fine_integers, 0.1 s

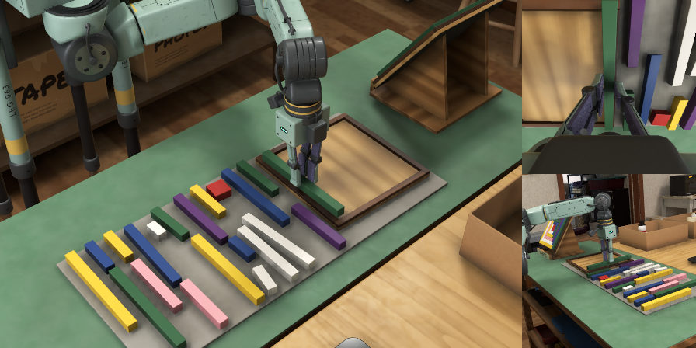R 679 166 856, 3 0 -100, -4 -100 -1, 17. Base. Camera 1419 -580 1769, -57 50 -66, 66 75 0
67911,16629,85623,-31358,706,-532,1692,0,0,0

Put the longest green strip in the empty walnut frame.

67694,16685,85223,-31362,708,-540,1029,-15,-9,0
